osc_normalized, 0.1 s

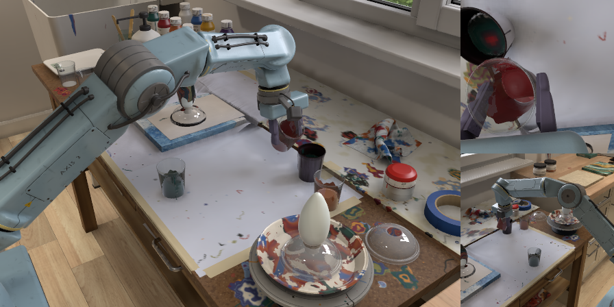R 716 23 94, 1 -16 -99, -100 0 -1, 53. Base. Camera 166 -647 604, 45 71 -54, 84 -55 -2

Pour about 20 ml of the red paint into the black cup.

[-0.128, -0.019, 0.007, -0.054, -0.001, -0.001, -0.37, 0.000, 0.000, 0.000]
